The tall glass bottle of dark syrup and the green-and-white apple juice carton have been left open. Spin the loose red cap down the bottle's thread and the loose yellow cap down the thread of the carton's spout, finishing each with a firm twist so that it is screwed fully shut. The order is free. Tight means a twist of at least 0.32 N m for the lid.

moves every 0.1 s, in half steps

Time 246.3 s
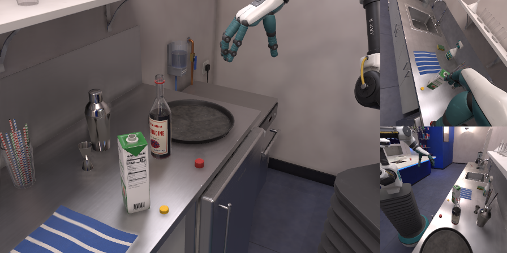C530 R534574465500600500405500469096t515488623i521606624m504606625r487607622l472604602e619531521

R499498497
hold
Ri501500500r500489501l500498501
Ri502500500m501500500r500458494l502476507
Rm502500500r502436467l506446496
Rm502500500r503448447l507438468
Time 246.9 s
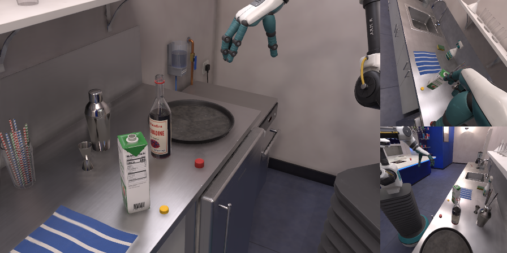C530 R534574465500600500405500469096t515488623i523605624m505606625r488564614l474578609e619531521

Ri501500500r502475456l504461454
Rl502488462
Rl500500484
Rr500501495l501500495
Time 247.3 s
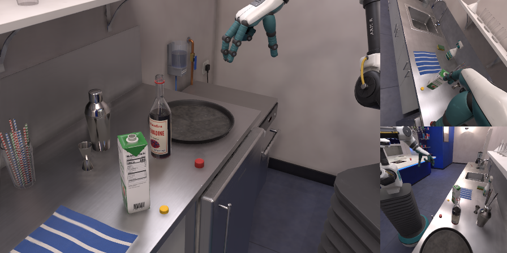C530 R534574465500600500405500469096t515488623i524605624m506606625r490539571l479539562e619531521

R500498496
R499498495498502499500
R498498492496502500500l500501499
R494498487493504501500
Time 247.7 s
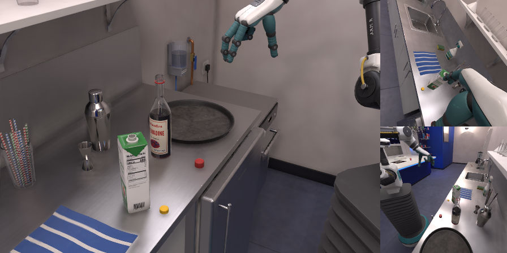C530 R534574464500600498405500470096t515488623i524605624m506606625r490540566l479539560e619531521

R491500483488508500500
R489502480484510500500
R488502477482512499500
R484500475478514499500
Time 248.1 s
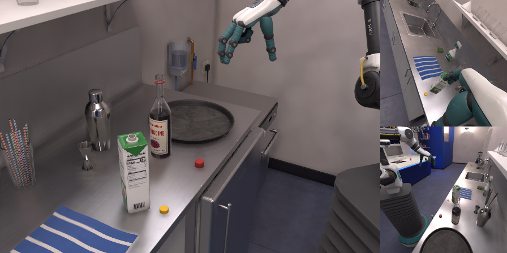C530 R532575461500599488403497476096t515488623i524605624m506606625r490540566l479539560e617531521

R482500471473516499500
R479500468470516497500
R478500467468518496500
R476498466465522496500
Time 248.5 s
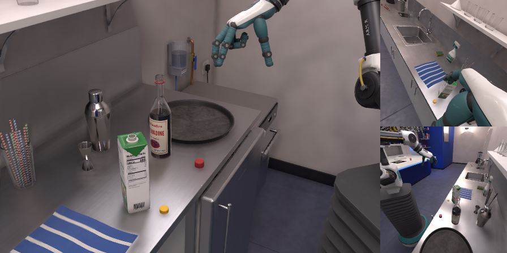C530 R528575455500596471401496487096t515488623i524605624m506606625r490540566l479539560e614532522

R475496463459524495500
R473496462456526493500
R470494464453528489500
R467492465451528488500
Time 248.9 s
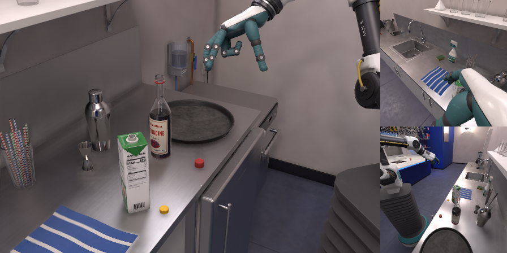C530 R522574446497581442400502508096t515488623i524605624m506606625r490540566l479539560e609533523

R466492467447530488500
R465490469443532486500
R465488473441532482500
R462486478437534480500
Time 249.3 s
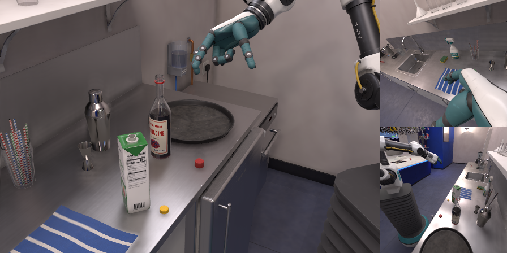C530 R515572440490558419404516524096t515488623i524605624m506606625r490540566l479539560e604535524

R462488483436534479500
R460488489432534477500
R458488497431534476500
R456490505429536475500
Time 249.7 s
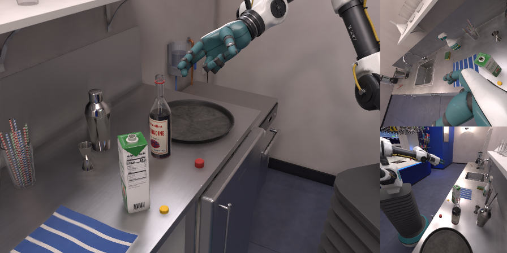C530 R505568437473514405418548531096t515488623i524605624m506606625r490540566l479539560e598538526

R455492511425536474500
R456496516425536474500
R458502525424534473500
R459506532422534472500
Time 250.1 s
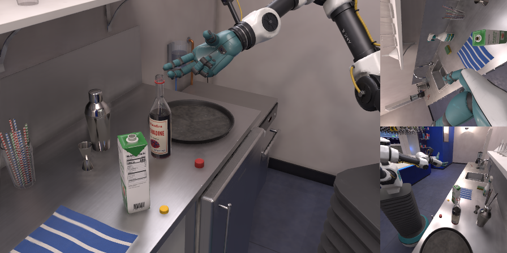C530 R495566441448474419437576516096t515488623i524605624m506606625r490540566l479539560e592542527

R460512537421534473500
R464518544421536473500
R467524550420536475500
R471530555419534477500
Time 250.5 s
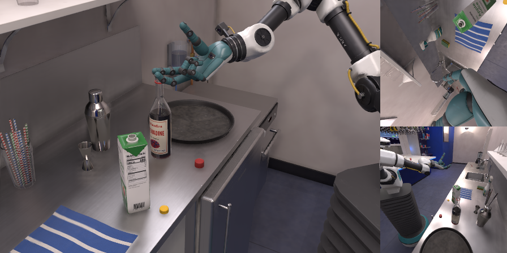C530 R486569452425451456454587482096t515488623i524605624m506606625r490540566l479539560e586546528

R476536558420534479500
R482540559420534482500
R489544560421534485500
R493546561422532488500
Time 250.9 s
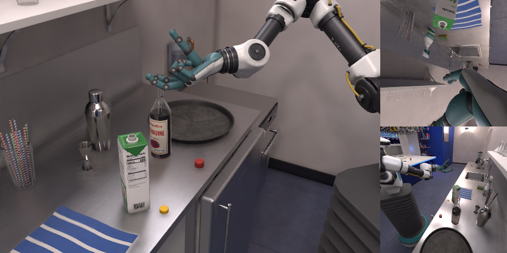C530 R481577466413451505457573447096t515488623i524605624m506606625r490540566l479539560e582552530

R498550561423532490500
R503550559426534492500
R507552557431532495500
R510552554434532499500
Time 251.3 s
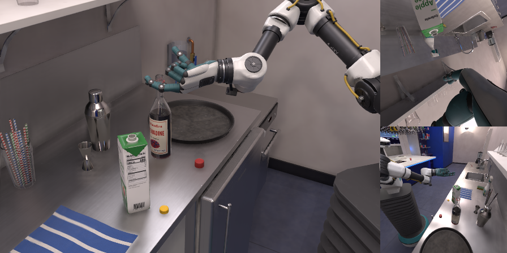C530 R481589481416471546446542427096t515488623i524605624m506606625r490540566l479539560e578557532

R514552552436532503500
R518550549438532504500
R520548546443532507500
R523544545447532509500
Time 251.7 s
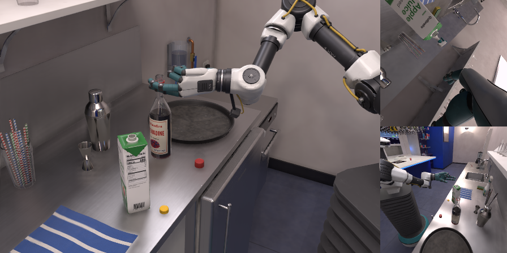C530 R483600491427493568431512428096t515488623i524605624m506606625r490540566l479539560e576562533

R526542540450530511500
R527540538454528513500
R526536535458526513500
R525532533463524513500
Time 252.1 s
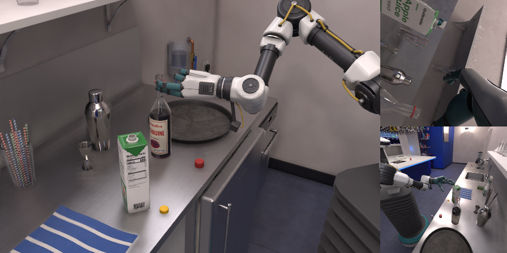C530 R489611502444517581417481447096t515488623i524605624m506606625r490540566l479539560e574567535

R525530528467524513500
R525526526471522514500
R524522523474522513500
R523518520476520514500
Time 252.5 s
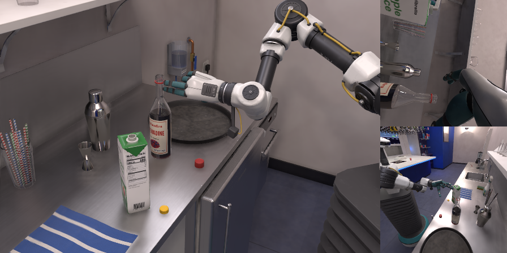C530 R494618508455531584413464467096t515488623i524605624m506606625r490540566l479539560e574570536

R521516516481516512500
R519514515484514512500
R517510514485514510500
R515508511488512509500
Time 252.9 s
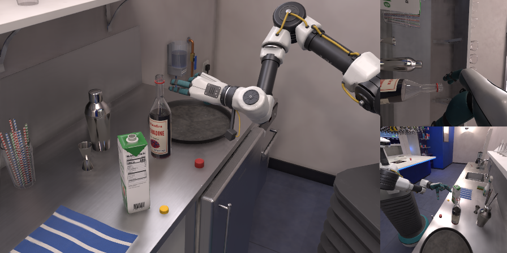C530 R498621512461538584414453482096t515488623i524605624m506606625r490540566l479539560e573573536

R512506507492508507500
R510504503494506506500
R508500502
R504500500499502502500
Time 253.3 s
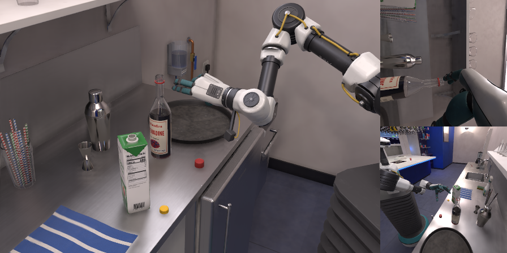C530 R500623514463541584415449488096t515488623i524605624m506606625r490540566l479539560e573574537

hold
hold
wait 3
R503494495
hold
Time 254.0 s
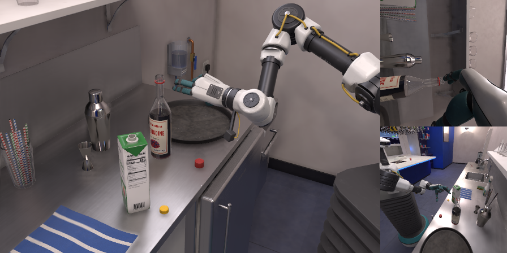C530 R500623514463541584415448488096t515488623i524605624m506606625r490540566l479539560e573574537

hold
hold
hold
R501496498499502502500
R502496504497504501500
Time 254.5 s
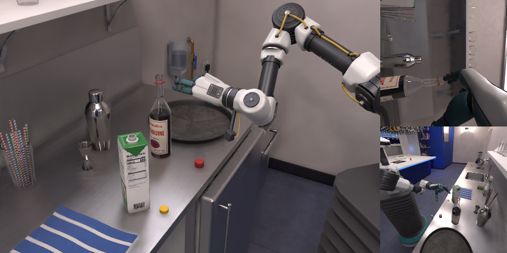C530 R501623514464541584415448489096t515488623i524605624m506606625r490540566l479539560e573573536

R503494511495506501500
R504494521492508502500
R507496527490510506500
R511500534487512506500
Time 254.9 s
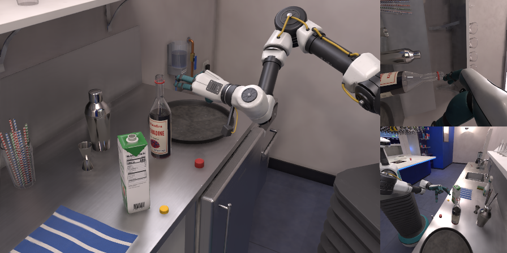C530 R501623519468546583416446498096t515488623i524605624m506606625r490540566l479539560e576577540

R510502538485514505500
R513504542483516506500
R515508543480518507500
R516514544478520506500
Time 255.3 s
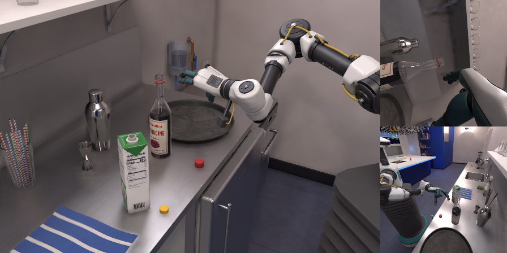C530 R504625528476556579419443515096t515488623i524605624m506606625r490540566l479539560e583587546

R517522542476520505500
R518528538474520506500
R517536535471520506500
R516542528469520505500
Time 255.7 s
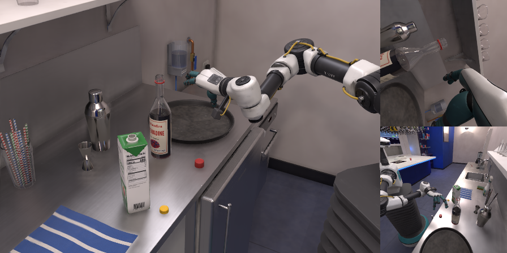C530 R508632536484570570425446537096t515488623i524605624m506606625r490540566l479539560e590603551

R514548520468518503500
R511552509467516502500
R508556498467514502500e515600478
R507558488467514502500e512594470
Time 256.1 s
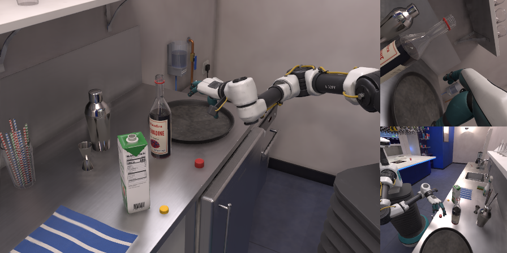C530 R510644537490585552431457557096t515488623i524605624m506606625r490540566l479539560e594624548

R503558479467512502500e507592463
R499556469468510500500e501588457
R496554463470508499500e498580451
R494550458470506499500
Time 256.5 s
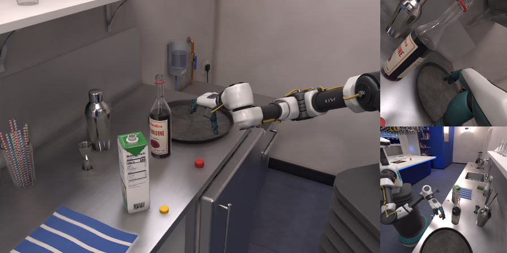C530 R511657531494595532435472570096t515488623i524605624m506606625r490540566l479539560e595643539

R492542454472504500500
R492538454475502500500
R490532453478502499500
R491526456479500500500
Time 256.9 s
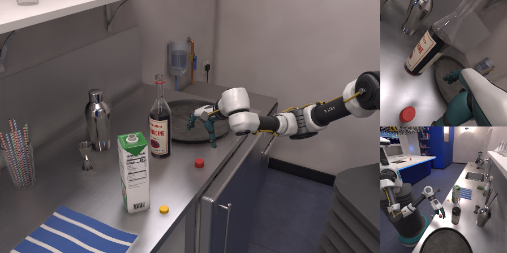C530 R509665521495599515436486575096t515488623i524605624m506606625r490540566l479539560e593655528

R492520458484500500500
R494514467487500499500
R497510473489500499500
R498504483
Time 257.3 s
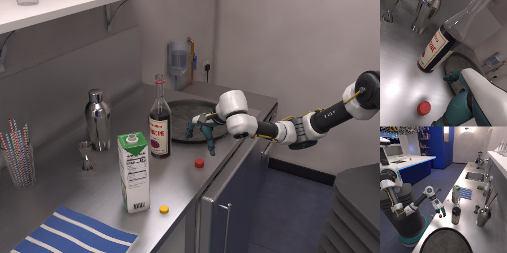C530 R508668515496600506436493576096t515488623i524605624m506606625r490540566l479539560e591660521

R499500490497500501500
R500498496
hold
hold
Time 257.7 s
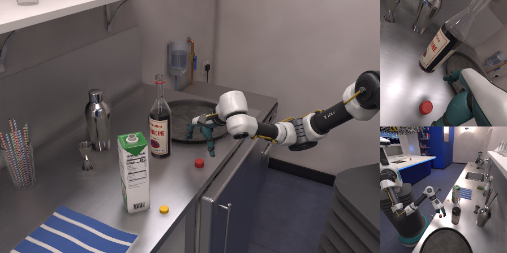C530 R508669514496600505436493576096t515488623i524605624m506606625r490540566l479539560e591661521

R501498498t500501500i500499500m500499500
R500504496t500512501i500485501m500488500
R501510494i500485501
R501514494t500514501i500487500m500488500
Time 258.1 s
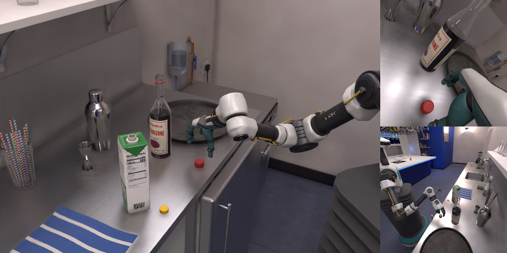C530 R508671514496600505436493576080t515499624i524591625m506596625r490540566l479539560e592662520

R501514494t500511500i500489500m500488500
R501514494t500512500i500488500m500488500
R501514494t500513500i500494500m500488500
R500512496t500505500i500495500m500495500
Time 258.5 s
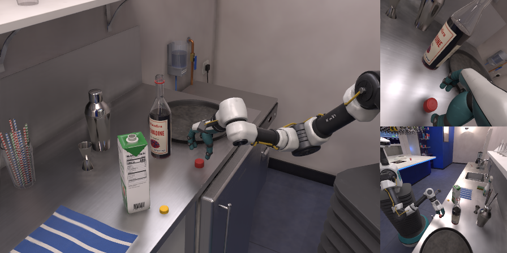C530 R508674513496600505436493576053t515513624i524580625m506582625r490540566l479539560e593664518

R500512496t500503500i500497500m500495500
R500512496t500498500i500499500m500499500
R501512494t500508499i500496499m500495499r500500499l500500499
R501510494t500503500i500499500m500498500r500501500l501500500
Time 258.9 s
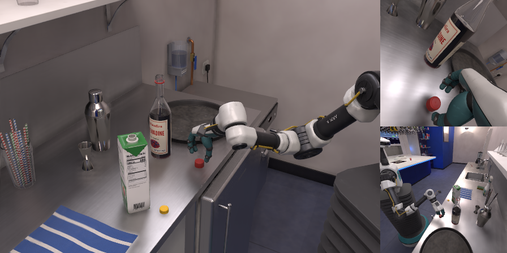C530 R508677512496600505436493576046t515516624i524577625m506578625r490540566l478539559e594665516

R501510494t500509499i500495500m500495499r500500499l500500499
R500508496t500499500i500501500m501500500r500500501l500500501
R500508496i500501500m500501500
R502506497
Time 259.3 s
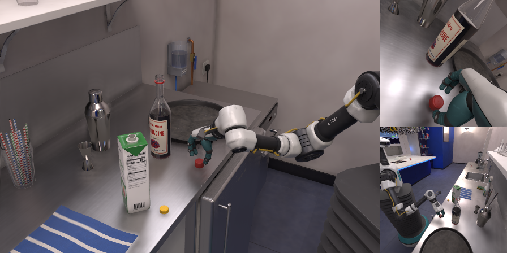C530 R508679512496600505436493576044t515518624i524577625m506577625r490540567l478539560e595667514

R502506497
R499508497r500500499
R499512497
R501512498
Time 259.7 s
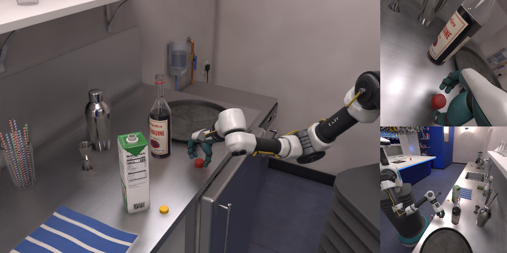C530 R508682512496600505436493576045t515517624i524577625m506577625r490540566l478539560e596668513

R501508498
R501504498
hold
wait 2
Rt500505500i500495500m500496500
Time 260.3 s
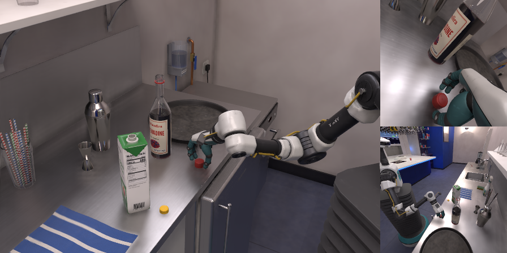C530 R508683512496600505436493576045t515517624i524577625m506577625r490540566l478539560e597668513

hold
Ri500495500m500495500
Rt500503500i500496500m500496500
Rt500503500i500496500m500496500
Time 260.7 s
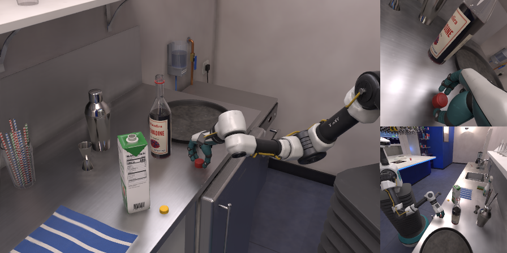C530 R508683512496600505436493576035t515522624i524571625m506572625r490540566l478539560e597668513

Rt500503500i500496500m500496500
Rt500503500i500495500m500496500
Rt500503500i500496500m500496500
Rt500499500i500495500m500495500
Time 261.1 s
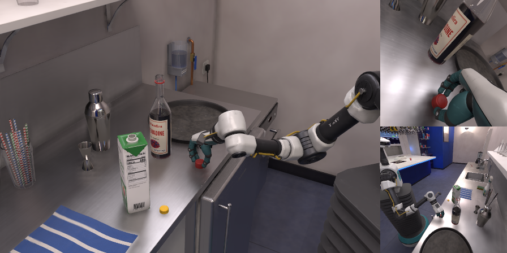C530 R508683512496600505436493576028t515524624i524566625m506568625r490540566l478539560e597668513

Rt500503500i500499500m500499500
Rt501510498i499497499m500497499r500500498l501500498
Rt501518496i499495498m500495498r500500497
Rt501518495i499493498m500493497l501500497
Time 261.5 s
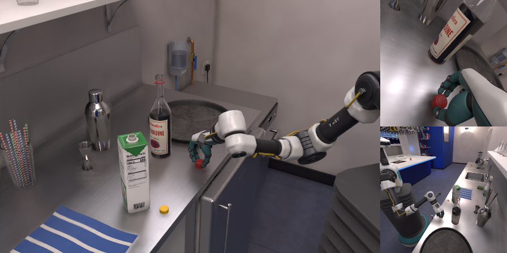C530 R508683512496600505436493576026t515525624i524566625m506567625r490540565l479539559e597668513

R501496498t501517496i499491498m500491497r500500497l501500497
Rr500500497
Rl501500498
Rr500500497l500500498
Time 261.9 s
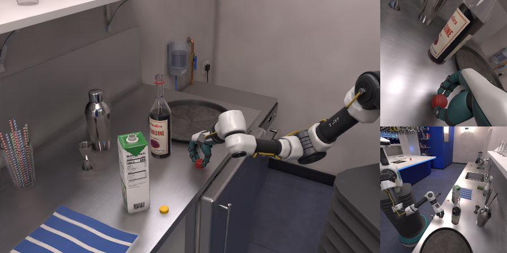C530 R508683512496600505436493576025t515526624i524565626m506567625r490540560l479539555e597668513

hold
Rr500501497l500500498
hold
Rr500501498l500501498
hold
R501484498
R501462498r500501499l500501499
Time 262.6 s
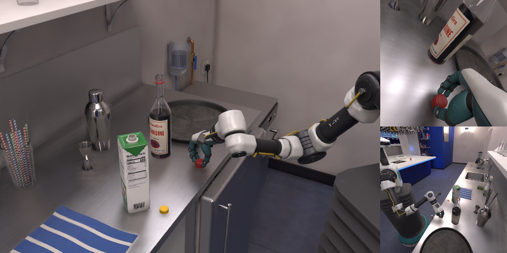C530 R508682512496600505436493576025t515526624i524565626m506567625r490541557l478540552e597668513

R486438488500490500500
R460424470499474497500
R438420455499460495500r499502499l500501499
R425420446500450496500
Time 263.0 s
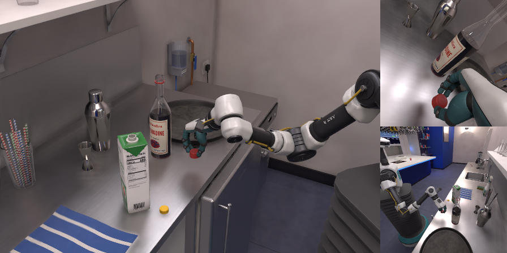C530 R501669507497600504424495565025t515526624i524565626m506567625r490542556l478541551e586665510

R425420446503446499500
R430418446503446502500
R435414449506446506500
R438410451508446507500
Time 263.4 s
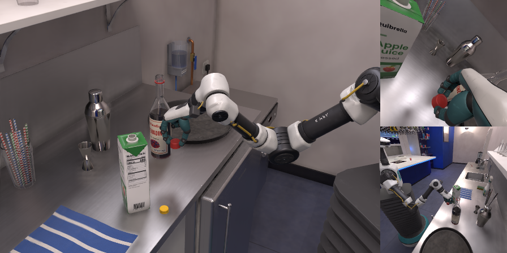C530 R486653496495600505406494532025t515526624i524565626m506567625r490543555l478542551e570659500

R439404461508446507500
R442400476508444507500
R448398503506448506500
R457396531502454504500
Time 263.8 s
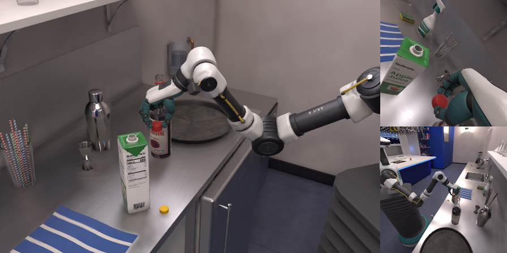C530 R473633491489599507401489494025t515526624i524565626m506567625r490543555l478542550e556646496

R469396551499462502500
R480396560499466502500
R490396566499466502500
R502404570499466502500
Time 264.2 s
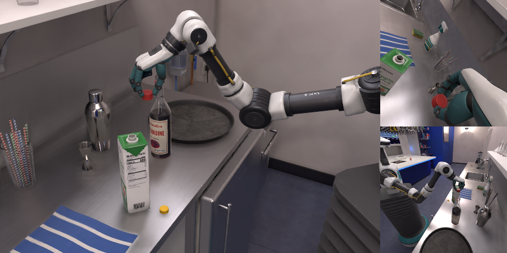C530 R467613503487599504406489468025t515526624i524565626m506567625r490543556l478542550e549626504

R512416583498462499500
R522440595497460494500
R529470590495462493500
R531498571495468493500
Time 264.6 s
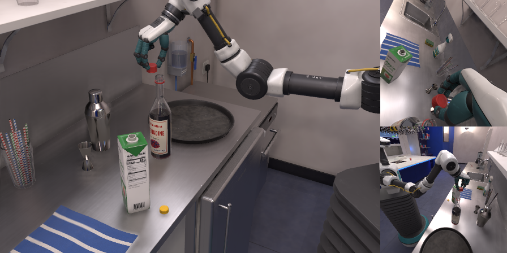C530 R470601521491600498418491444025t515526624i524565626m506567625r490543555l478542550e547606511

R525516544497478494500
R517522519499490495500
R508518502
hold
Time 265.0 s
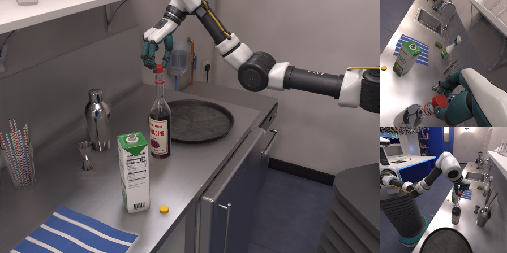C530 R473605527495600496424493436025t515526624i524565626m506567625r490543556l478542550e549604514

hold
R505496499500500500500
hold
hold
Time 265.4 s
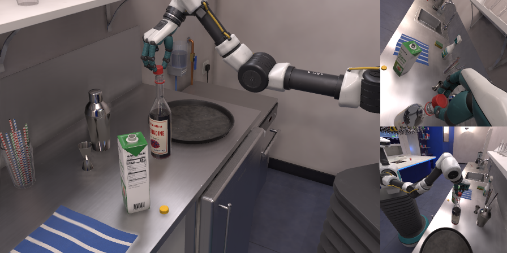C530 R473606527495600496423493436025t515526624i524565626m506567625r490543555l478542550e549604515

R509498500
R514502503
R513504505
R510504503
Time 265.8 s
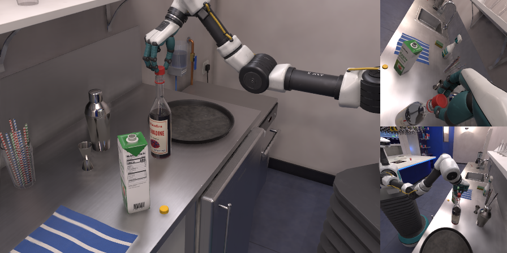C530 R475607528495600496423493436025t515526624i524565626m506567625r490543555l478542550e550606517

hold
hold
hold
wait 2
R507496499
